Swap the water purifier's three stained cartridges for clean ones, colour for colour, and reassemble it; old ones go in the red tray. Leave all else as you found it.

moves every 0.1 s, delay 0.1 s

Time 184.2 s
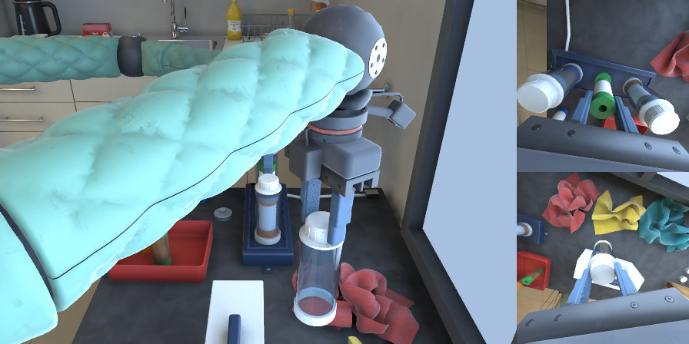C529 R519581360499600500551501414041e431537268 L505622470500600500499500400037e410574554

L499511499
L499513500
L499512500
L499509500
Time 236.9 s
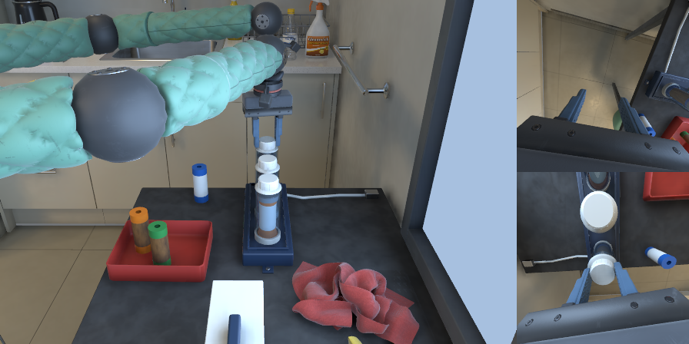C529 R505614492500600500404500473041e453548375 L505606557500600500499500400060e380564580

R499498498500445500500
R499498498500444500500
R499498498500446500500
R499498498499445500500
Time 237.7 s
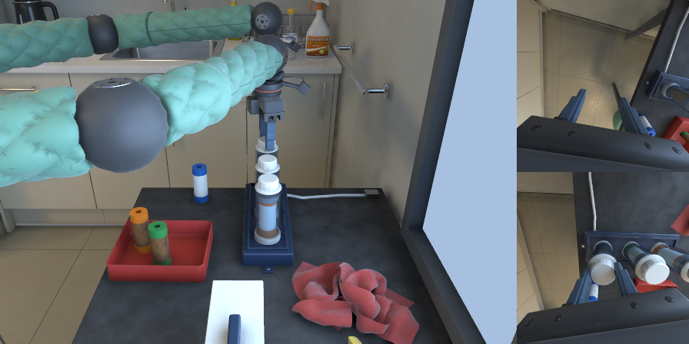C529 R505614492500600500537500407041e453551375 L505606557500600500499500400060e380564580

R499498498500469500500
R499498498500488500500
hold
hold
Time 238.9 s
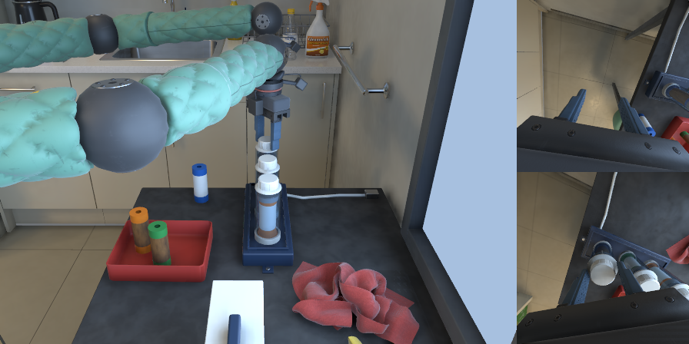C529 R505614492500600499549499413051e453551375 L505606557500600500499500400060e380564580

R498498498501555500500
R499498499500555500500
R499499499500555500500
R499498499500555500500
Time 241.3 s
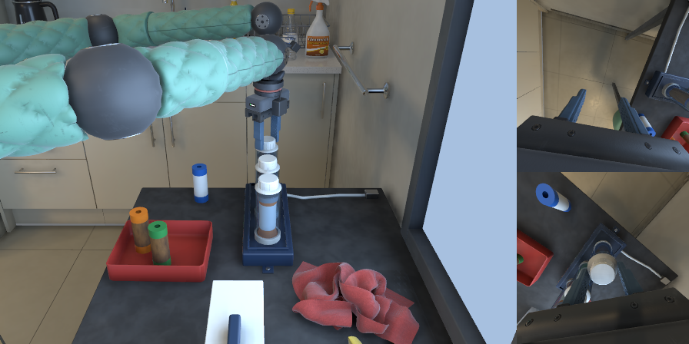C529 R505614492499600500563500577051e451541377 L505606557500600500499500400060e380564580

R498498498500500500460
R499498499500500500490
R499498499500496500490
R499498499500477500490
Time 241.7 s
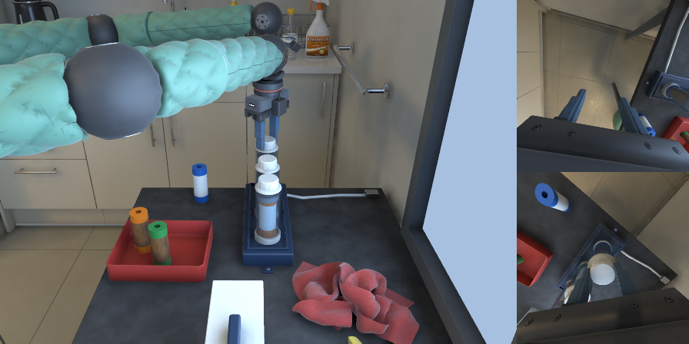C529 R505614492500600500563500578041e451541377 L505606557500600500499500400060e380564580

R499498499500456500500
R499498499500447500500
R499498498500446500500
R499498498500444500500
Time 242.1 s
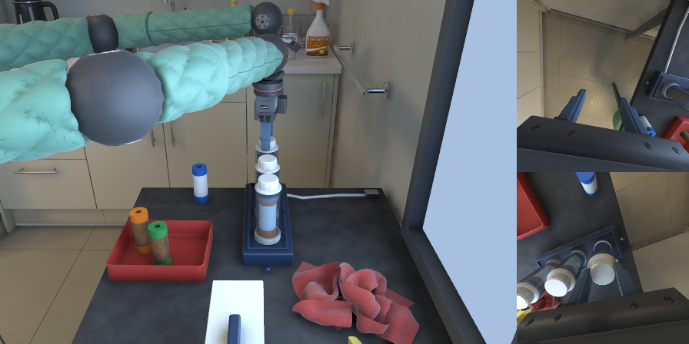C529 R505614492500600500504500600041e452543376 L505606557500600500499500400060e380564580

R499498498500444500500
R499498498500444500500
R499498498500445500500
R499498498500446500500
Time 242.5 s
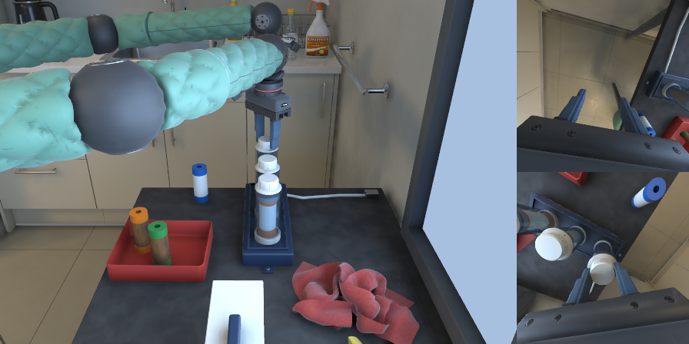C529 R505614492500600500428500570041e452545376 L505606557500600500499500400060e380564580

R499498498500444500500
R499498498500444500500
R499498498500446500500
R499498498500445500500
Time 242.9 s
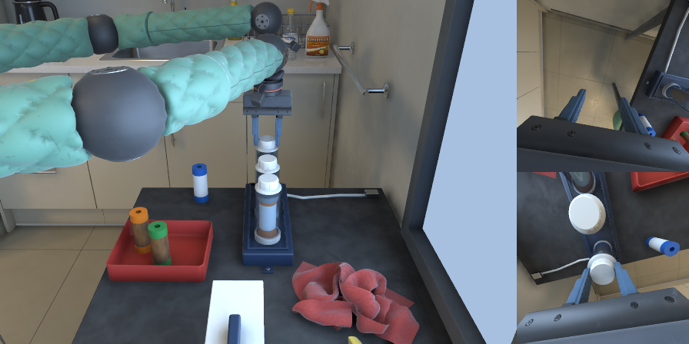C529 R505614492500600500400500493041e453548375 L505606557500600500499500400060e380564580

R499498498500446500500
R499498498500446500500
R499498498500446500500
R500498498500445500500
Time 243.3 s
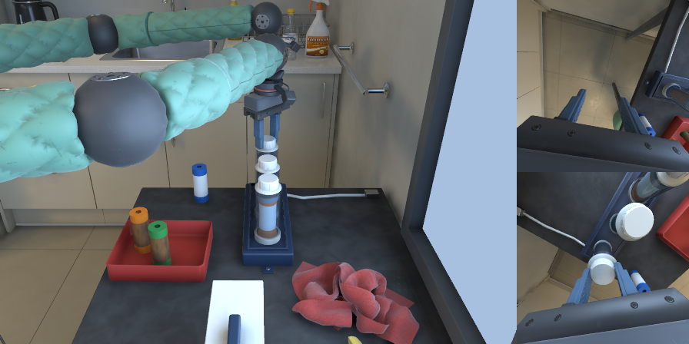C529 R505614492500600500437500422041e453549375 L505606557500600500499500400060e380564580

R500498498500444500500
R500498498500445500500
R500498498500446500500
R500498498500445500500
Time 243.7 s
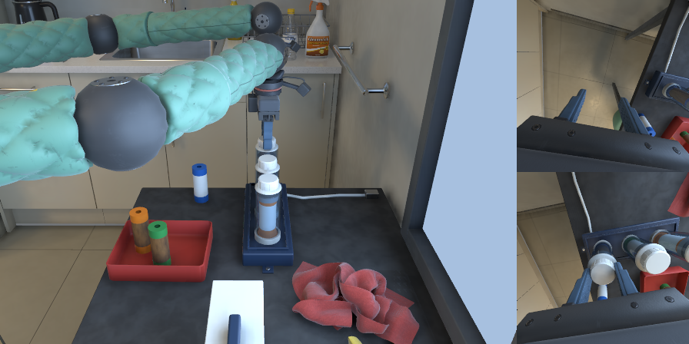C529 R505614492500600500516500401041e453551375 L505606557500600500499500400060e380564580

R500498499500449500500
R500498499500468500500
R500497499500489500500
R499495499
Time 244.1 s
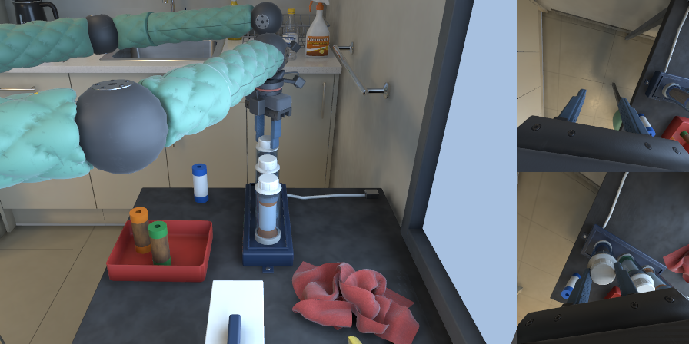C529 R505613492499600500568500426041e453552375 L505606557500600500499500400060e381564580

R498493499500500499500
R498493498
hold
R499498499
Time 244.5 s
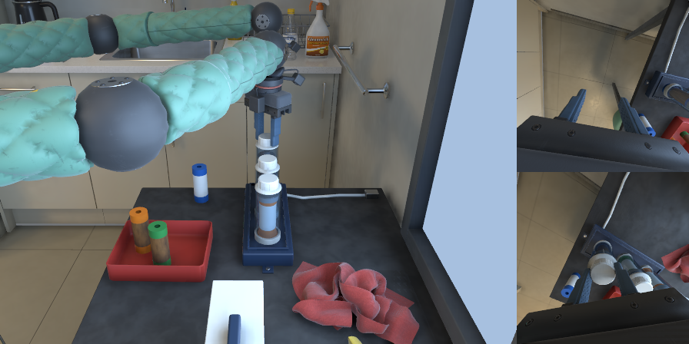C529 R505612492500600500569500427041e453551375 L505606557500600500499500400060e380564580

hold
hold
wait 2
R499497498
hold
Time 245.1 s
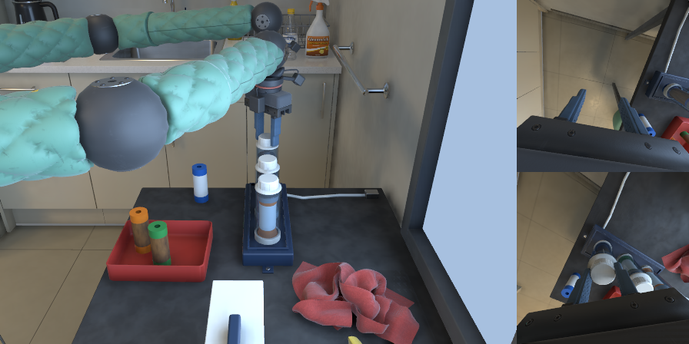C529 R505612492500600500569500427041e453551375 L505606557500600500499500400060e380564580

R499497499
hold
hold
R498492499
R498483499
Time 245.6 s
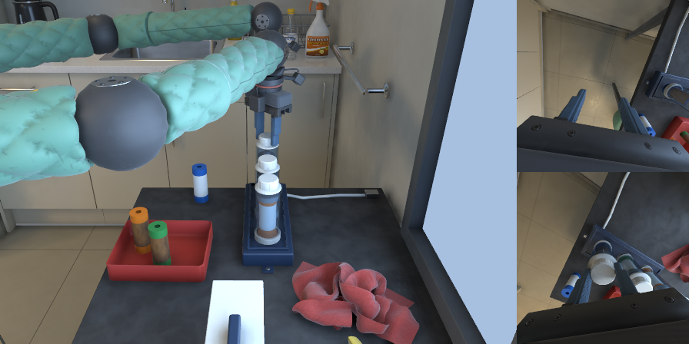C529 R505612492500600500569500427041e453551375 L505606557500600500499500400060e380564580

R499470498
R499460498
R499453499e494480515
R499450499
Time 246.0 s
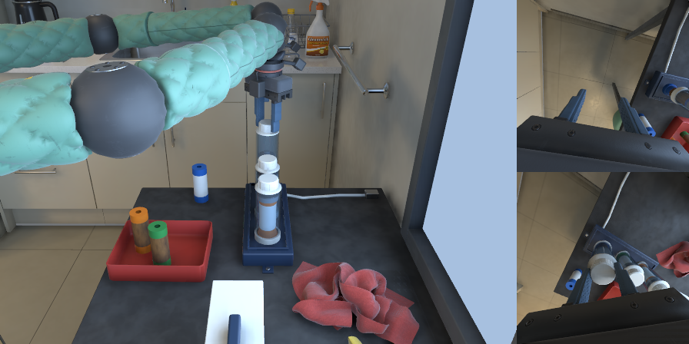C529 R505601492500600500569500427041e452545375 L505606557500600500499500400060e380564580

R499450497
R500453493 L499498498
R502464486 L499498492
R503475479 L499498485
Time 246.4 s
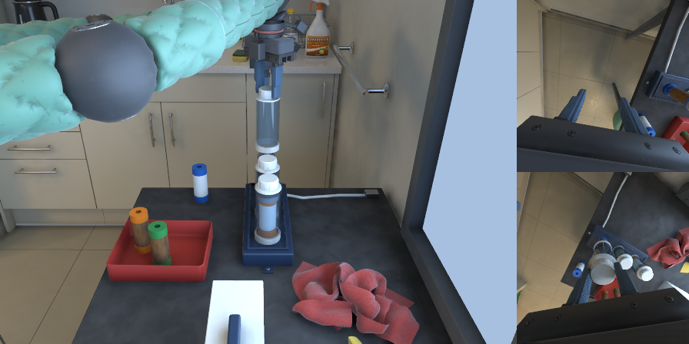C529 R505580491500600500569500427041e451533375 L505606557500600500499500400060e380564580

R505484465 L500499472
R508491454 L500499461e515504490
R510495447500501500500 L499499452e516504489
R509497447 L499499449e519505487
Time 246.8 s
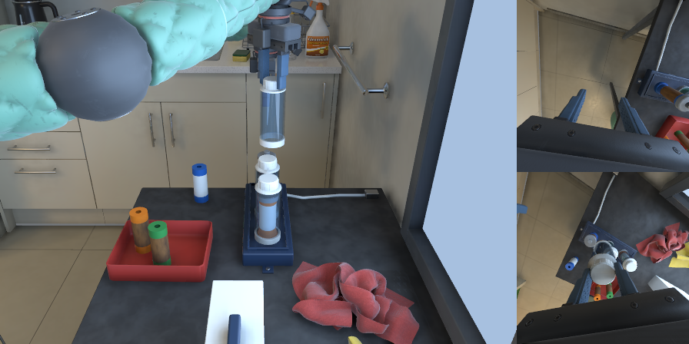C529 R508573477500600500569500427041e453530362 L505607546500600500499500400060e383565578

R509498446500501500500 L499500447e521507485
R509498447 L499500449e522507484
R509499447 L499500448e523505483
R509500446 L499500447
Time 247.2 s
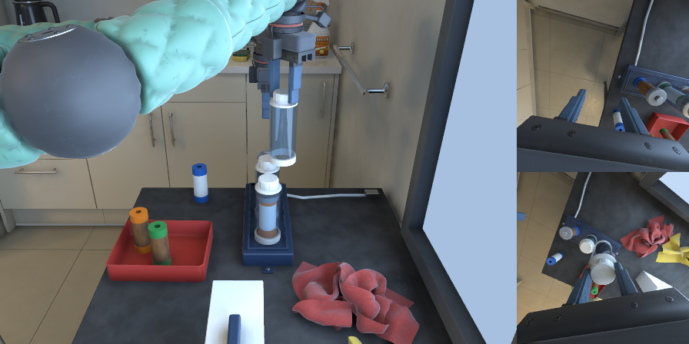C529 R512572454500600500568500426041e454530341 L505607524500600500499500400060e389566574

R509503446500501500500 L499499446
R509507449 L499500450
R508512454e498511473 L499503459499500499500
R507514460e498512477 L499506470
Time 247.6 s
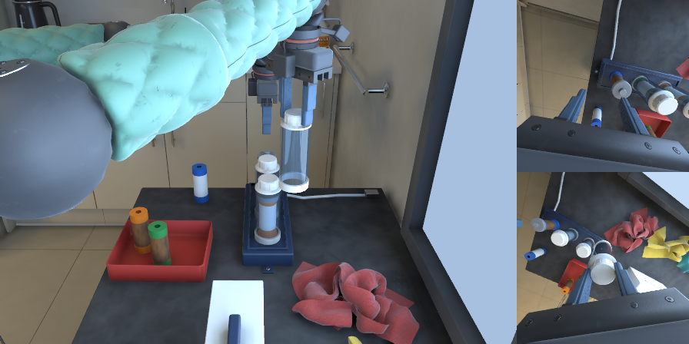C529 R517575431500600500567500426041e452533321 L505608501500600500500500400060e398567568

R504511472e499511486 L499508483
R502507482 L499509491500500500500
R501502491 L499505497
R500499496500501500500
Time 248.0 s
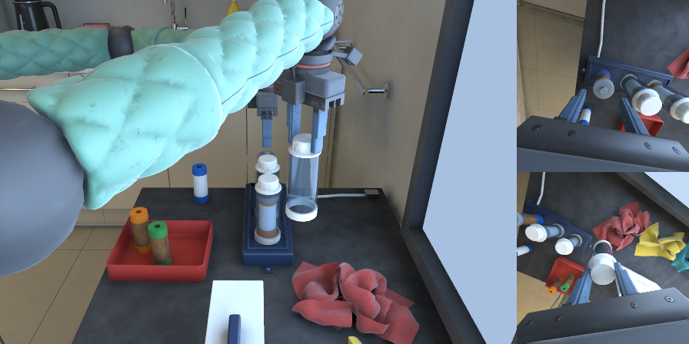C529 R519580418500600500567500426041e451535311 L505612492500600500500500400060e401570565

L499498499
hold
L499499499
L499504499
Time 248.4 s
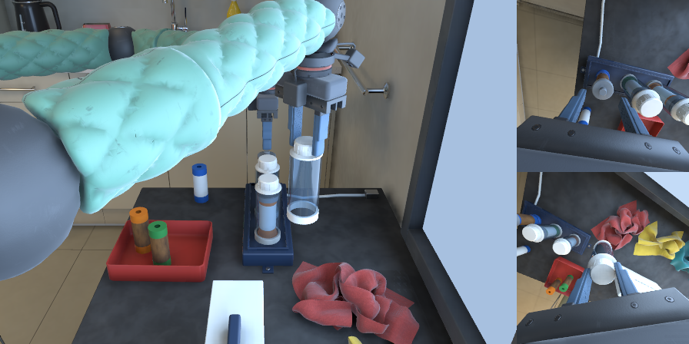C529 R520580417500600500567500425041e450535310 L505613492500600500500500400060e401570565

L500509499
L500516499e507507493
L499520499501500501500
L499517499
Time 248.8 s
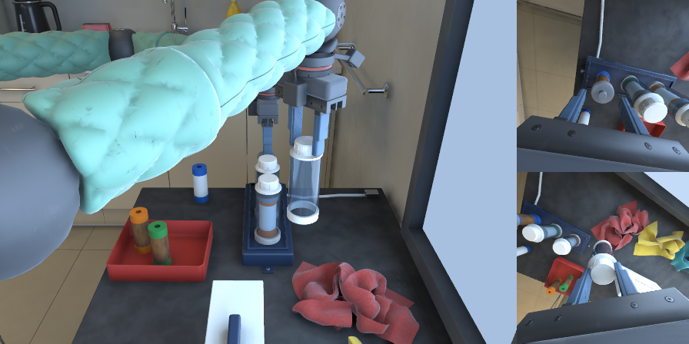C529 R520580417500600500567500425041e451535310 L505617492500600500500500400060e401571564

R498498499 L499512499
L498505499
hold
hold
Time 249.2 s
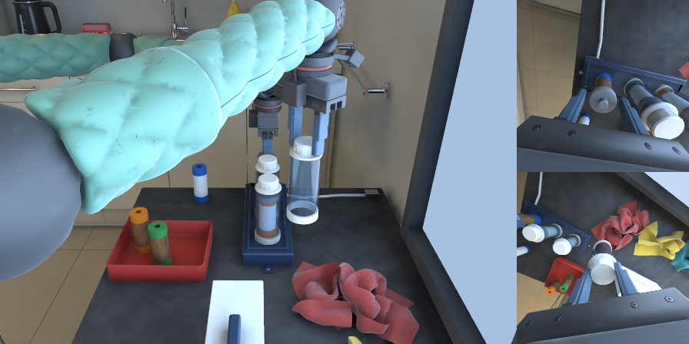C529 R519580417500600500567500425041e451535310 L505624492499600500500500400060e401574564

L499498499500500500460
L500498499500500500460
L500498499500500500460
L499498499500500499460
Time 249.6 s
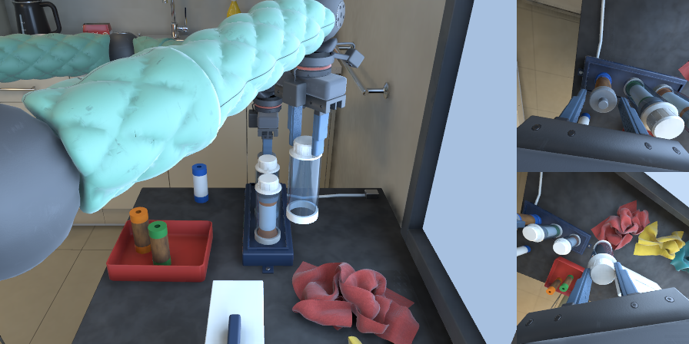C529 R519580417500600500567500425041e451535310 L505624492499600500500500400048e401574564

L498498499500500499490
L499498499500500500490
L499497498500500500490
L499492498
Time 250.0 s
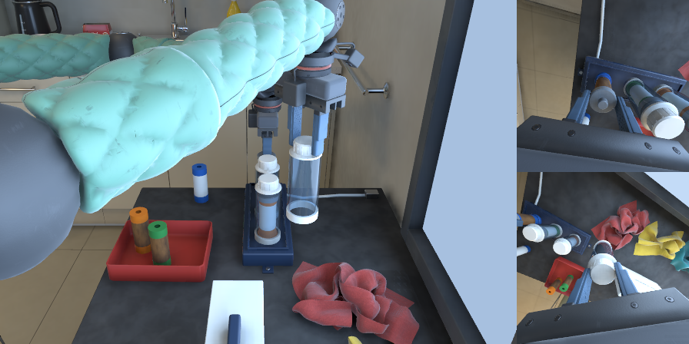C529 R519580417500600500567500425041e451535310 L505623492500600500500500400046e400574564

L497486498
L490483495
L482483492
L473490488
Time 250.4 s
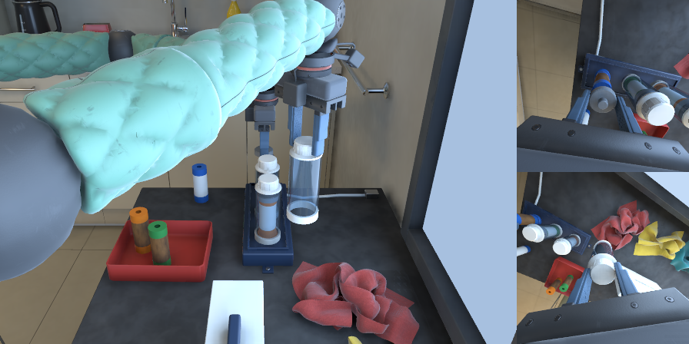C529 R519580417500600500567500425041e451535310 L502618491500600500500500400046e400572565

R499498499 L466500485e493504505
L465514484e492509505
L469527485e494512503
L474539488
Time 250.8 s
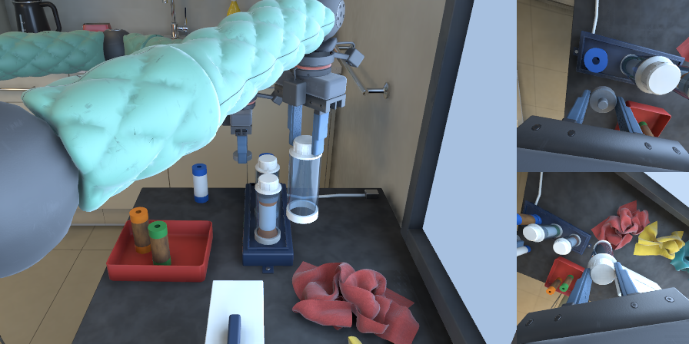C529 R519580417500600500567500425041e451535310 L489621485500600500500500400046e395573569

L479543491
L481549492
L485548493
L489544494
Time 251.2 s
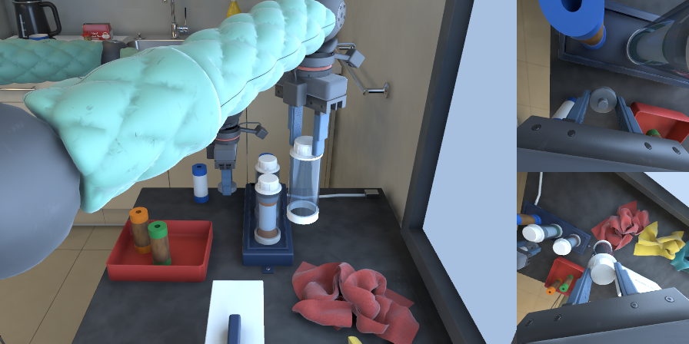C529 R520580417500600500567500425041e451535310 L480642482500600500500500400046e391581571

L493536496e502517494
L496526497e504511494
L498516498
L498507499
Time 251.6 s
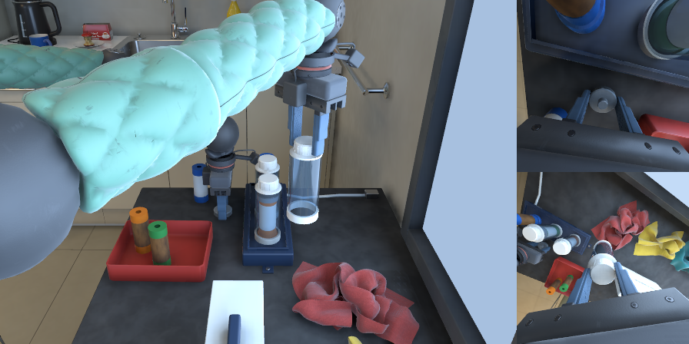C529 R520580417500600500567500425041e451535310 L478657480500600500500500400046e389587570

hold
hold
L499498499500500500510
hold
hold
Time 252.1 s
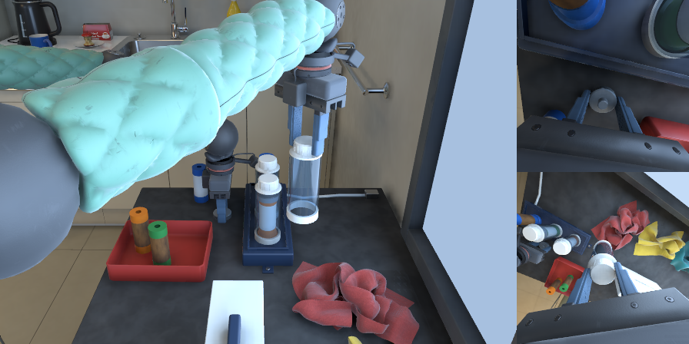C529 R519580417500600500567500425041e451535310 L477658480500600500500500400046e389588570

hold
L500495499
L500490499
L500480500
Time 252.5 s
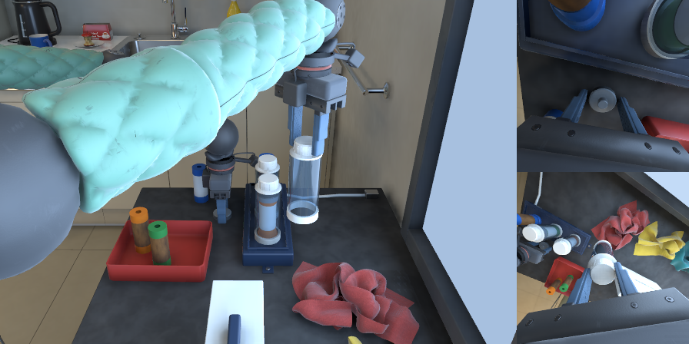C529 R520580417500600500567500425041e451535310 L478657480500600500500500400056e389588570

L502469501
L505459501
L509453503e511482496
L512451505
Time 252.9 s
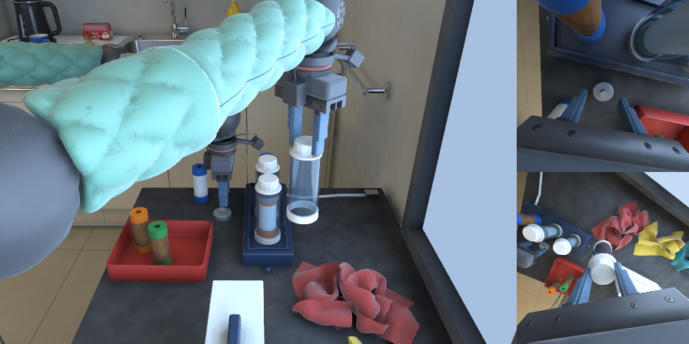C529 R519580417500600500567500425041e451535310 L479643481500600500499500400056e390584571

L515450506
L517453506
L520453507
L522455509e517482489
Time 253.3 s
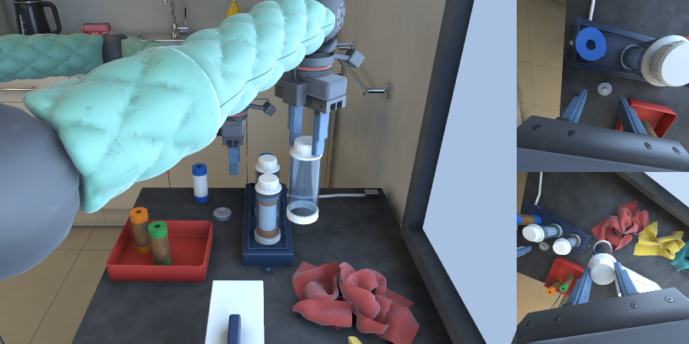C529 R520580417500600500567500425041e451535310 L487622484500600500500500400056e393575570

L523460510
L525469511
L526482510
L523493509
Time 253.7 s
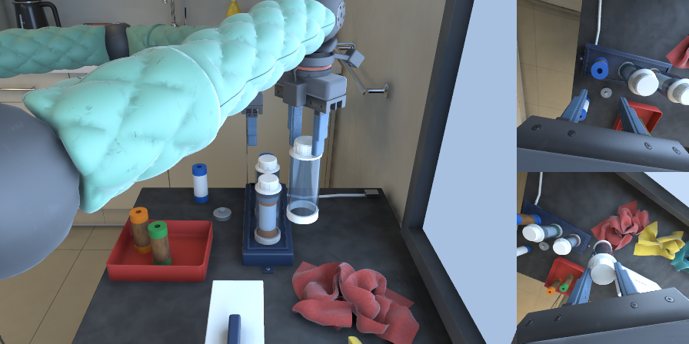C529 R519580417500600500567500425041e451535310 L498608489500600500500500400056e398568567

L518500508
L511508504
L504517501
L500520500
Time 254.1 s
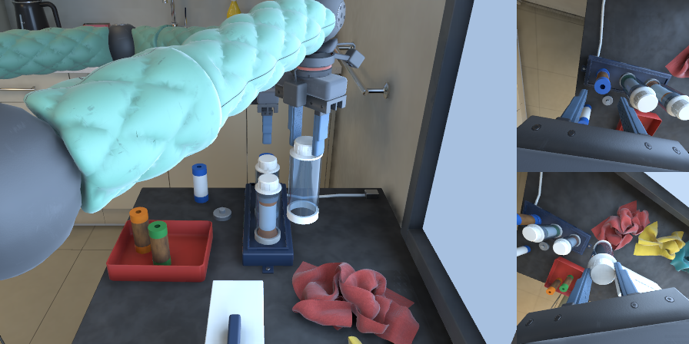C529 R520581417500600500567500425041e451535310 L505610492500600500500500400056e401568564

L499516499
L499510499
hold
hold
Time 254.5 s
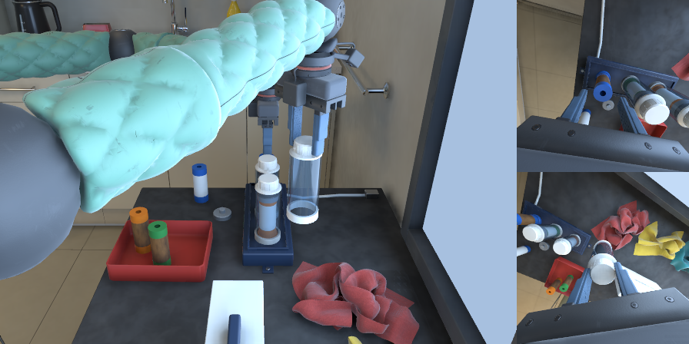C529 R519580417500600500567500425041e451535310 L505617492500600500500500400056e401572564

hold
L498503499e505503495
L498510498e505504495
L498518498
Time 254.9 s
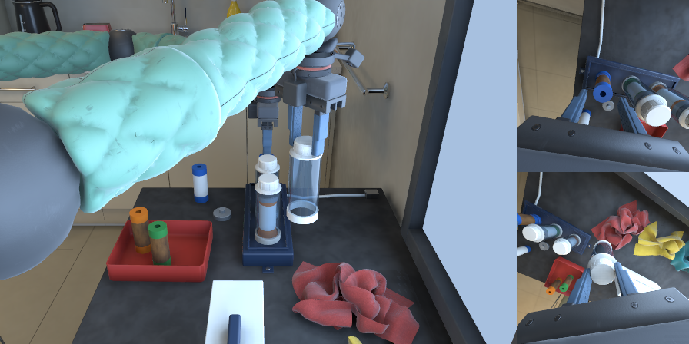C529 R519580417500600500567500425041e451535310 L505618492500600500500500400056e401572564

L499523499
L499520499
L499513499
L499505499
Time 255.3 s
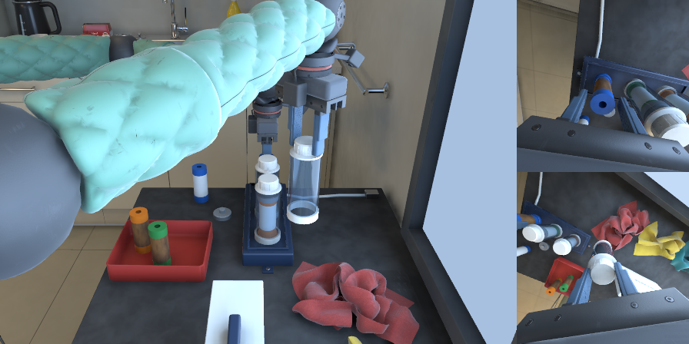C529 R520581417500600500567500425041e451535310 L505628492500600500500500400056e400575564

hold
hold
L499498499500500500477
L499498499
hold
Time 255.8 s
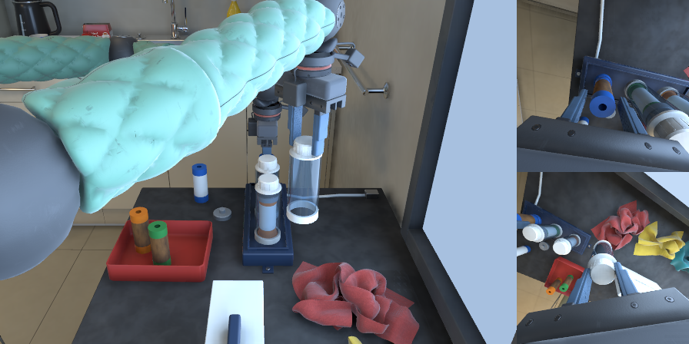C529 R519580417500600500567500425041e451535310 L505629492500600500500500400050e400576564

hold
L499495499
L499489499500500500492
L496482498
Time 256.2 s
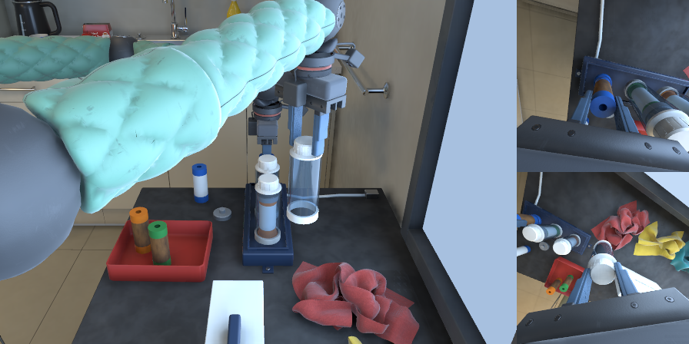C529 R520580417500600500567500425041e451535310 L505628492500600500500500400038e400576564

L492478496
L484480492
L474487487e497497503
L468495482
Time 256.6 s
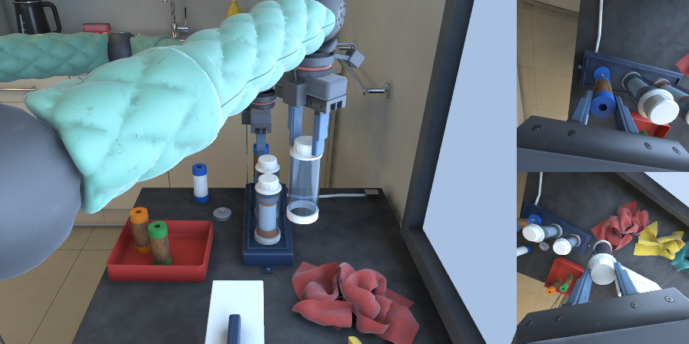C529 R519580417500600500567500425041e451535310 L500620490500600500500500400038e399573566

L465499479
L464501474
L462502469
L461503464e504505496
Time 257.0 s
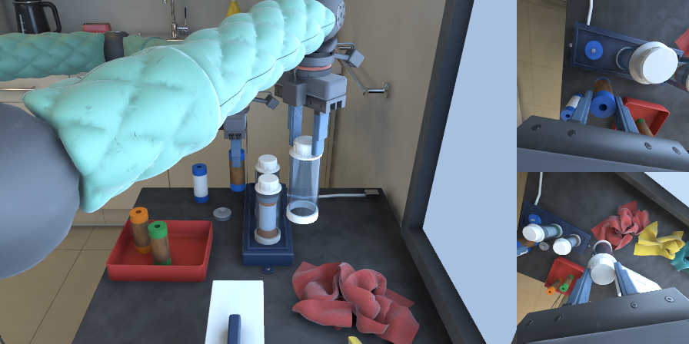C529 R519580417500600500567500425041e451535310 L485621480500600500500500400038e395574569

L464503461
L468502459
L470502456
L475502457
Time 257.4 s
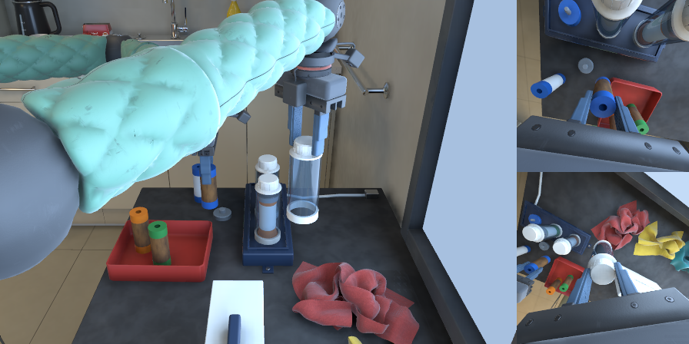C529 R519580417500600500567500425041e451535310 L470623463500600500500500400038e397576567

L479503460
L484502467
L489501477
L494500488e508500492
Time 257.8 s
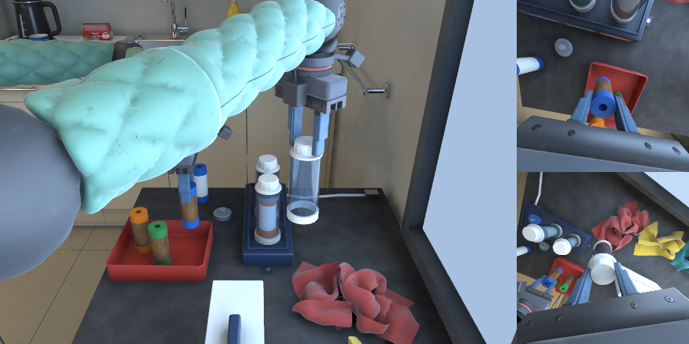C529 R520581417500600500567500425041e451535310 L461624448500600500500500400038e404579560

Le505499495
hold
hold
L500502499
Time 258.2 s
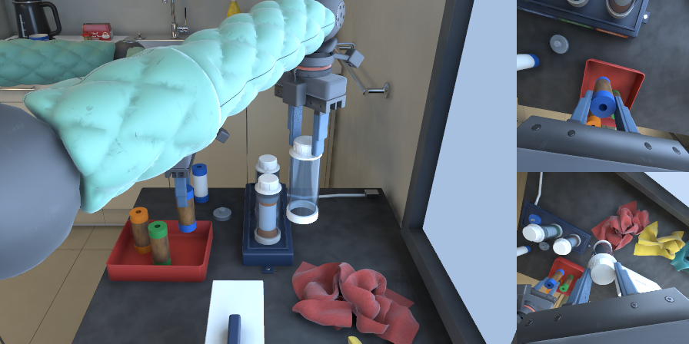C529 R519580417500600500567500425041e451535310 L461625446500600500500500400038e405579559

L500508499
L500515499
L500520499
L499523499
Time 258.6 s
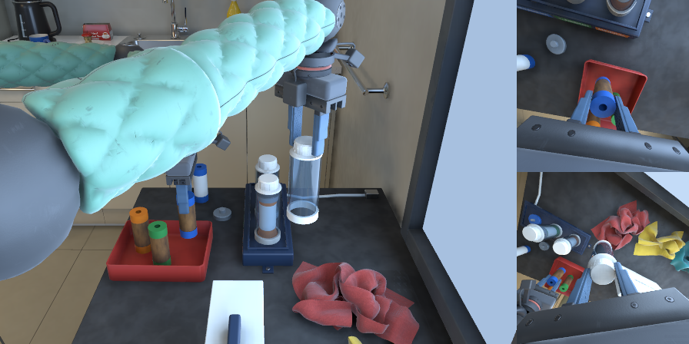C529 R520580417500600500567500425041e451535310 L461630446500600500500500400038e405581559

L499523499
L499517499
L499510499
L499504499
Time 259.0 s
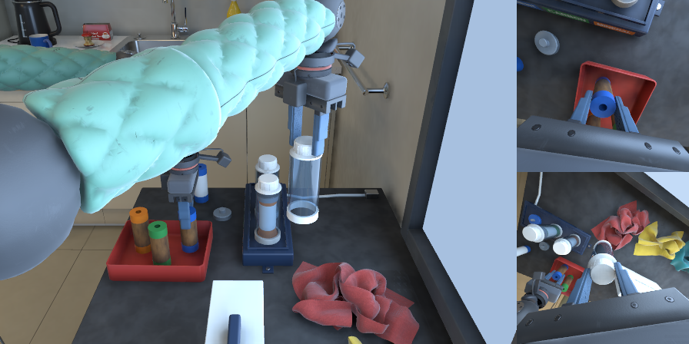C529 R520580417500600500567500425041e451535310 L461639446500600500500500400038e404586558

hold
hold
hold
L499500499500500500514
hold
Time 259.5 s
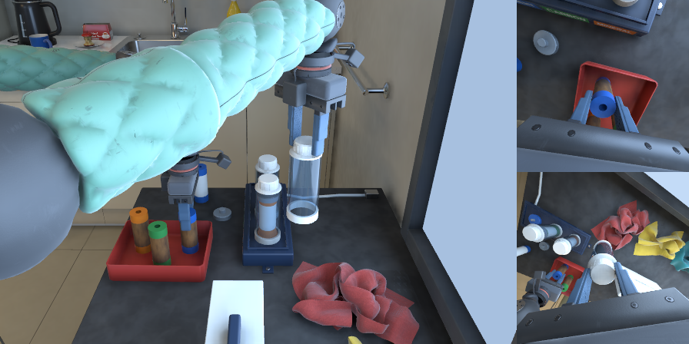C529 R519580417500600500567500425041e451535310 L461640446500600500500500400038e404586558

hold
hold
L498495499
L499489499
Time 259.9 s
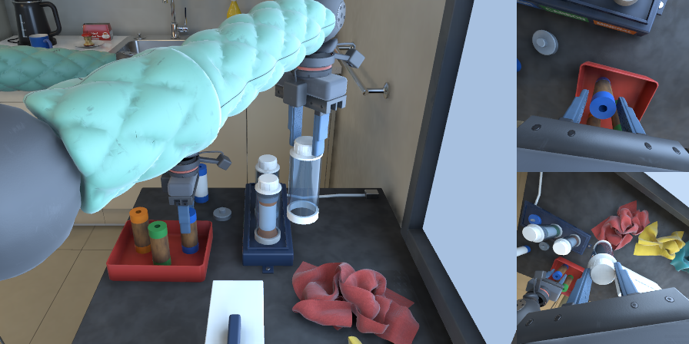C529 R520581417500600500567500425041e451535310 L461640446500600500500500400052e404586558

L499480500
L499473502
L499474508e499488504
L499480517e493489509
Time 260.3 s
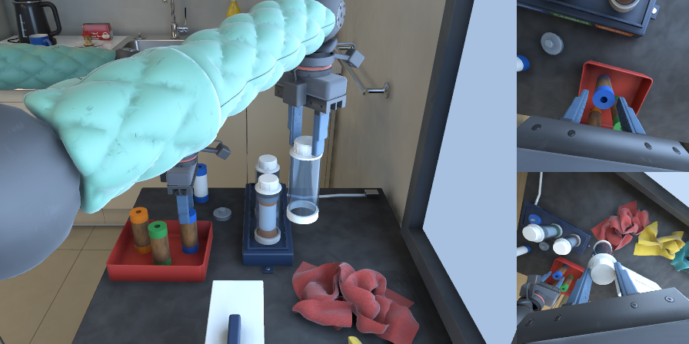C529 R520580417500600500567500425041e451535310 L461634446500600500500500400052e404583559

L500488530e484493516
L500495542e475496523
L500498549e470497525
L500499553e467495526
